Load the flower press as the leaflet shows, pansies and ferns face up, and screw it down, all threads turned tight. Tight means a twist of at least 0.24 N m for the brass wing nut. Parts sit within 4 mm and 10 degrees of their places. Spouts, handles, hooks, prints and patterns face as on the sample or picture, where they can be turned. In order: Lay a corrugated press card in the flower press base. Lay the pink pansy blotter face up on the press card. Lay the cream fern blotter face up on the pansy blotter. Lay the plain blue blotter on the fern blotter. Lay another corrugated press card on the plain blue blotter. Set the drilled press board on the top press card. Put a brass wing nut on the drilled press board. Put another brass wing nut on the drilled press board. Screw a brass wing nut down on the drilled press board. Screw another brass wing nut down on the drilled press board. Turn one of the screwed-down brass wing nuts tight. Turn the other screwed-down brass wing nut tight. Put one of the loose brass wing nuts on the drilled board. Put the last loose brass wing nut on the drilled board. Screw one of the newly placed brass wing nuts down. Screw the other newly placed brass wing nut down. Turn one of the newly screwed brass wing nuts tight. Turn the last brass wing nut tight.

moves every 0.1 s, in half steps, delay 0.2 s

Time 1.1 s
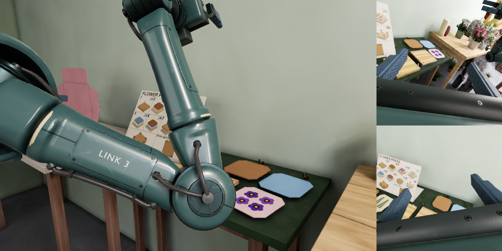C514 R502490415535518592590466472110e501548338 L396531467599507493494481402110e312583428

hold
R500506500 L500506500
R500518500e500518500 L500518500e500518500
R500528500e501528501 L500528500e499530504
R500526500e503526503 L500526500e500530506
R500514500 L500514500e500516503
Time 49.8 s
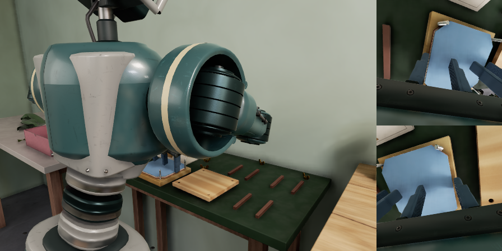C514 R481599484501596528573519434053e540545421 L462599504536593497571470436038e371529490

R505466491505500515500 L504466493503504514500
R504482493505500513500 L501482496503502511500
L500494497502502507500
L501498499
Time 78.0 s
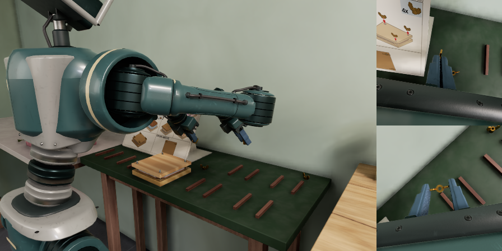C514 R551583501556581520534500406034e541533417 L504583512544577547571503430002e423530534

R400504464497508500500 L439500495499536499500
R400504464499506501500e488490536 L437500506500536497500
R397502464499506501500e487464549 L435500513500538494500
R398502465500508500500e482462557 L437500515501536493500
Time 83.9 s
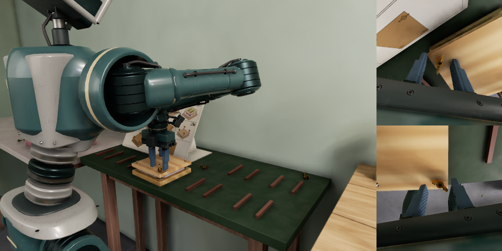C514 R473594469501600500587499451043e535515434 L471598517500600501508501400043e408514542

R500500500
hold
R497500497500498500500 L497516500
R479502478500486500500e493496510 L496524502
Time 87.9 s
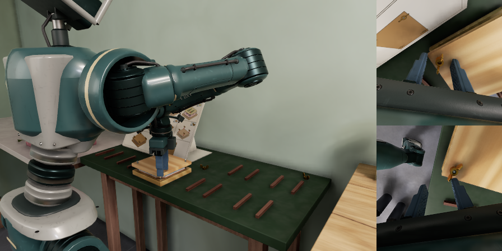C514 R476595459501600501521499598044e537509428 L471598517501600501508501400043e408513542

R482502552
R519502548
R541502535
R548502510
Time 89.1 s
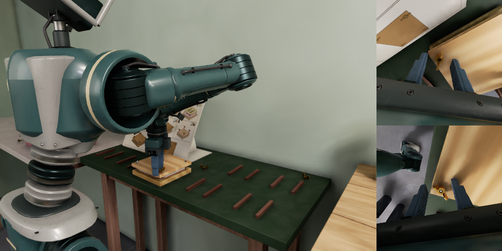C514 R472598469501600500521500598043e533512437 L471595517500600501508501400043e408512542

hold
hold
hold
L500504503
hold
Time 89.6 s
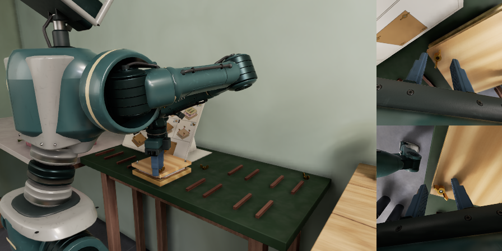C514 R472598469501600501521499598043e533512437 L471594516500600501508501400043e408511542

hold
hold
R503518494e496506504 L531502491500484500500
R503528491 L556502478500468500500
R503530491 L544502465501464501500
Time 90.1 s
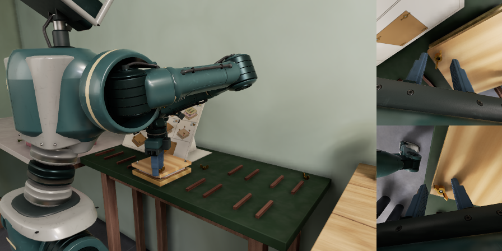C514 R472598469501600501521499598043e533512437 L471595516500600501508501400043e408511542

R503532491 L514502459501464501500
L480502460500464500500
L455502472500464500500
L450502500500464500500
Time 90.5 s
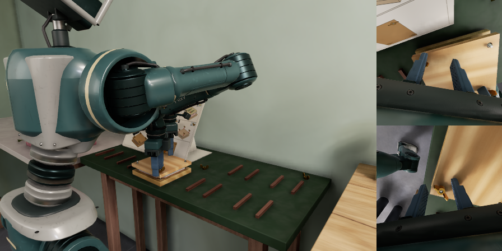C514 R472599469502600503521496598043e533512437 L479595510499600502533502406043e417512538

L467500529500464500500
L490502546499464501500
L514502552499464501500
L543502548500464500500e517504494
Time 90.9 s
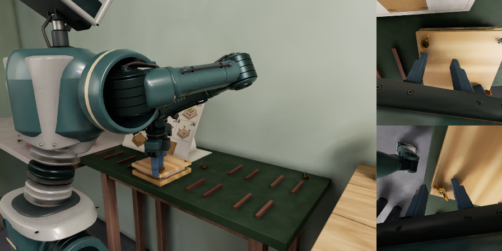C514 R472599469502600504521496598043e533512437 L471595509500600502558501418043e410511541

L561502538500462500500e536504485
L558502508500464500500
L542502476500464500500
L514502456500464500500
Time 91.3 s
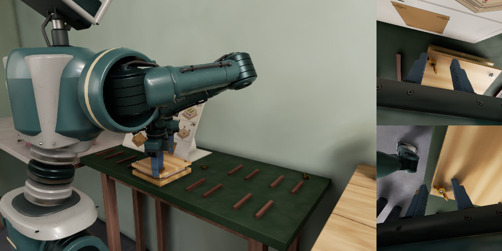C514 R472599469502600504521496598043e533511437 L478595518500600501578501438043e413512540

L486502448500466500500
L462500467500472500500
L453500497500478500500
L461502527499488501500
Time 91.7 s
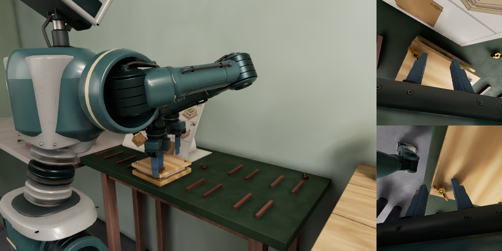C514 R472599469502600504521496598043e533512437 L481595511500600501592501461043e418511537

L479504546
L513502556
L540502554
L552502521500500500500
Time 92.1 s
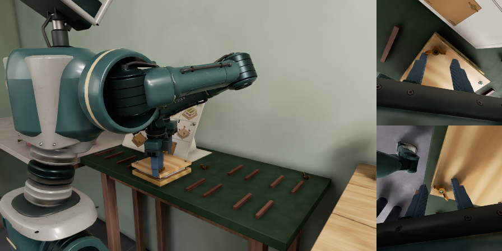C514 R472599469502600504521496598043e533512437 L473595514500600501596500471043e410510541

L549504480
L521502448
L492502435500500500500
L465502453
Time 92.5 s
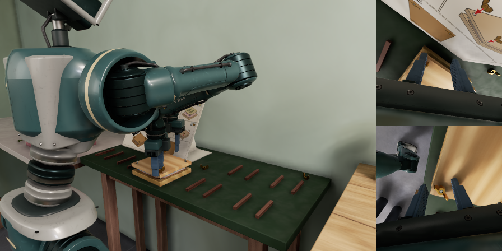C514 R472599469502600504521496598043e533512437 L482595519499600501596501471043e416513538

L451502487e471482514
L460502523
L477502545
L512502555
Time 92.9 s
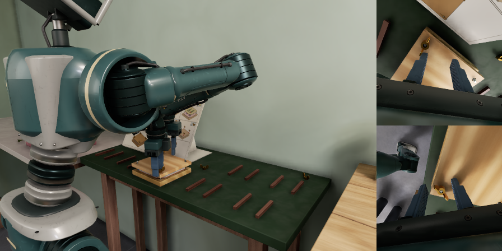C514 R472599469502600504521496598043e533511437 L476595510500600502596500471043e415510539

L538502553
L552502521
L550502481
L522502450
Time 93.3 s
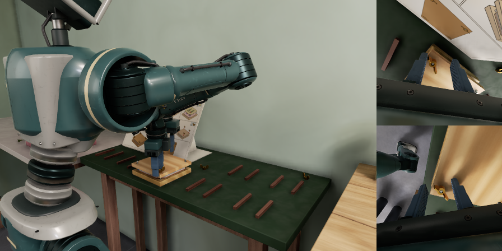C514 R472599469502600504521496598043e533511437 L477595520499600501596501471043e412511540

R503532491 L492502435
L465502453
L451502487
L460502523
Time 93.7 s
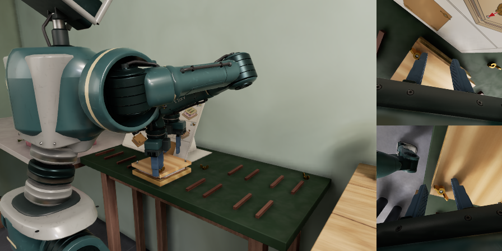C514 R472599469502600504521496598043e533511437 L481596512499600502596501471043e418511537

L476504540
L503502547
R503528491 L518502539
R503512494 L503500517
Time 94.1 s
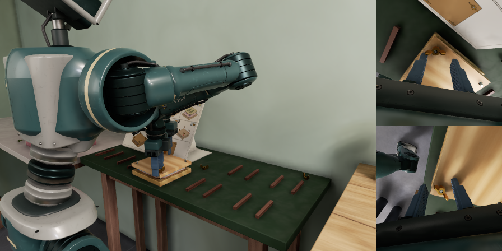C514 R472599469502600504521496598043e533511437 L473596514500600501596500471043e411510541

R501494499 L481500491
R506484500 L481500488
R507480501
R507488501 L499500499
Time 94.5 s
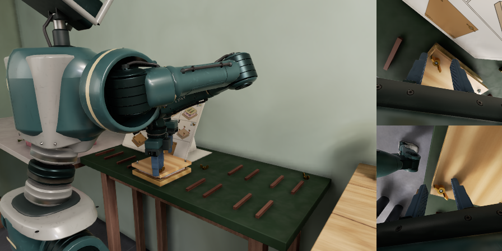C514 R472598469501600501521499598043e533511437 L473596518499600501596501471043e409511541

hold
hold
hold
hold
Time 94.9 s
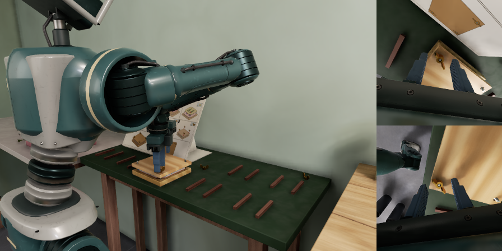C514 R473595469501600500521500598043e533509435 L472595517499600501596501471043e409510541

hold
R500502500
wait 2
R500502500500502500460 L500502500500500500460
R500502500500502500460 L500502500500502500460
R500502500500502500460 L500500500500502500460
R500500500500508500500 L500500500500508500500
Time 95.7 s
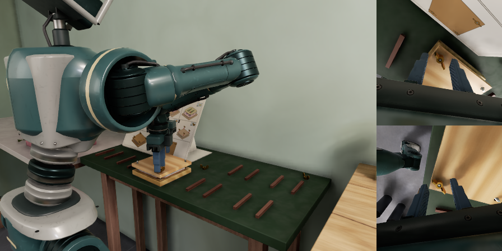C514 R473595469501600500522500598036e533509435 L472596517499600501596501471036e409510541

R500500500500542500500 L500500500500542500500e501494499
R500500500500580500500 L500502500499580499500
R500502500499596501500 L501500499499598499500
R500502500497602500500e500510500 L501500499499602499500
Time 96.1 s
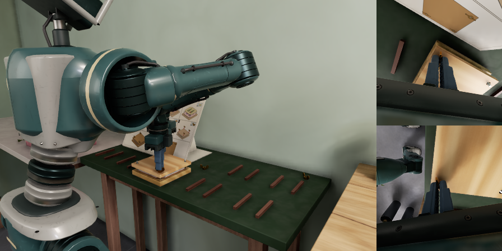C514 R473595469501600500543500590003e533510435 L472596517499600501587501450003e409510541

R500502500499604499500 L501500499499602499500e500500500
R501502501499602499500 L500500500499602499500
R501502501500602500500 L500500500499602499500
R501502501499602499500 L501500499499602499500
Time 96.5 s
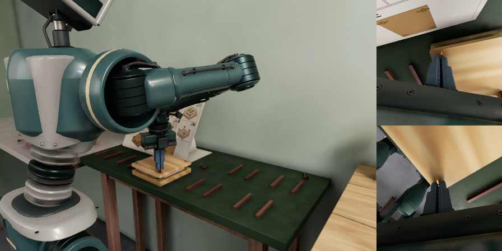C514 R473596469501600499594500535002e534512435 L472596517499600502528502404002e408511541

R501502501499602499500 L501500499499602499500
R501502501499604501500e503510497 L501502499499602499500e500502500
R501502501499604501500 L499502499497604500500
R501502501497604500500 L499502499497606500500
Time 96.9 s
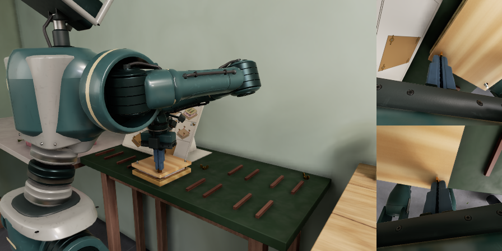C514 R473596469501600500592499460002e535516434 L472596517499600502453502412002e408512542

R503502500497606500500 L499502499497604500500
R504502501497608500500 L497502497497606500500e496500502
R506502500499608499500e501514496 L497502497496606502500
R506502500499602499500 L494502497496600502500
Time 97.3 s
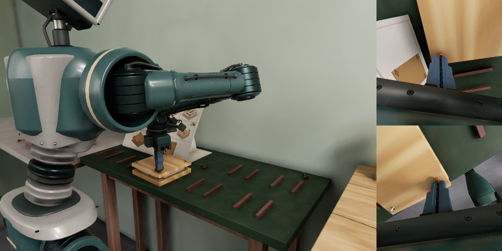C514 R473595469501600500539500408002e535519433 L472596517500600503405501468002e408512542

R508502500499566499500 L493502499496564502500
R510502501 L491502497497528503500
hold
hold
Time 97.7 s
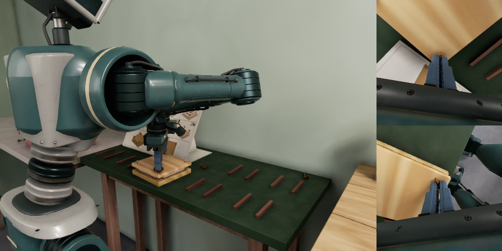C514 R472595469500600499486499401005e536522432 L473596517501600502402501522003e408512542

R510502501501492499500 L491502497499498504500
R510502501501478499500 L491502497499490504500
R510502501500484497500
hold
